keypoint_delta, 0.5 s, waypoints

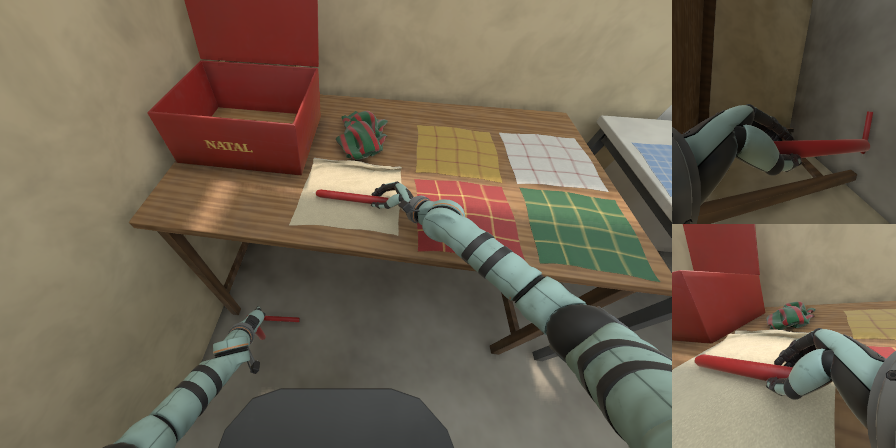R 107 542 493, -77 59 24, 20 -13 97, 17, tips 13 23 104, 18 53 105, 3 53 105. L -258 850 265, -39 89 23, -48 2 -88, 17, tips 12 -23 104, 17 -53 105, 3 -52 105. Base. Head 0 46. Camera 1363, 0 80 60, 100 0 0

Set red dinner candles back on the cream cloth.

R475447505536535508529539480t501513496i499492497m500495498 L500500500507499513493500487t501485496i499511496m500504498 B500500500
